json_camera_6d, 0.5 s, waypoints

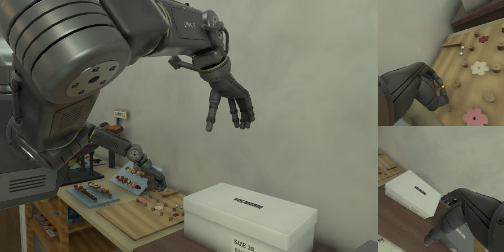R 78 -1 618, -3 99 13, 73 -7 68, 81, tips 13 -10 103, 18 89 104, 3 90 105, -11 90 102, -24 88 86. L -139 290 1257, -2 99 13, -98 0 -18, 2, tips 15 -27 90, 15 -47 92, 5 -37 57, -8 -34 51, -18 -33 46. Base. Camera 494, 2 -99 -13
{"right": {"position": [0.078, -0.001, 0.618], "rotation": [-0.683, -0.112, 0.722, 0.730, -0.068, 0.680], "gripper": 0.081, "thumb": [0.013, -0.010, 0.103], "index": [0.018, 0.089, 0.104], "middle": [0.003, 0.090, 0.105], "ring": [-0.011, 0.090, 0.102], "little": [-0.024, 0.088, 0.086]}, "left": {"position": [-0.139, 0.290, 1.257], "rotation": [0.177, 0.135, -0.975, -0.984, 0.000, -0.179], "gripper": 0.002, "thumb": [0.015, -0.027, 0.090], "index": [0.015, -0.047, 0.092], "middle": [0.005, -0.037, 0.057], "ring": [-0.008, -0.034, 0.051], "little": [-0.018, -0.033, 0.046]}, "base": [0.000, 0.000, 0.000]}

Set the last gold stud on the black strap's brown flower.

{"right": {"position": [0.076, -0.002, 0.619], "rotation": [-0.683, -0.110, 0.722, 0.730, -0.069, 0.680], "gripper": 0.081, "thumb": [0.013, -0.010, 0.103], "index": [0.018, 0.089, 0.104], "middle": [0.003, 0.090, 0.105], "ring": [-0.011, 0.090, 0.102], "little": [-0.024, 0.088, 0.086]}, "left": {"position": [-0.262, 0.261, 1.271], "rotation": [0.186, 0.131, -0.974, -0.982, 0.000, -0.188], "gripper": 0.001, "thumb": [0.015, -0.034, 0.088], "index": [0.016, -0.040, 0.089], "middle": [0.005, -0.038, 0.053], "ring": [-0.008, -0.035, 0.048], "little": [-0.018, -0.034, 0.044]}, "base": [0.000, 0.000, 0.000]}
